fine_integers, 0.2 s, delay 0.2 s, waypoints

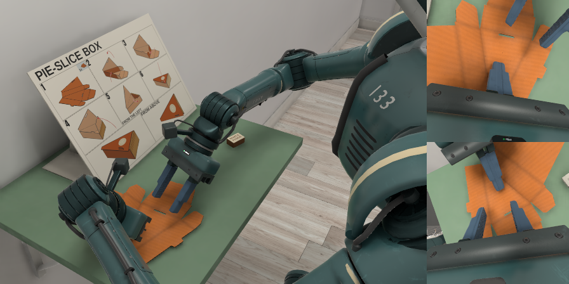R 457 18 54, 33 56 -76, 89 -44 6, 45. L 496 77 17, -7 -55 -83, -99 16 -2, 0. Base. Camera 171 562 635, 27 -77 -58, -94 -34 1
45676,1831,5386,-22676,-14432,-8795,4536,49620,7691,1693,17195,-20305,5442,0,0,0,0

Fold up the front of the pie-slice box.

42803,3372,3822,-22708,-14322,-8945,4536,49505,7719,226,17331,-20282,5207,148,-4,-16,0
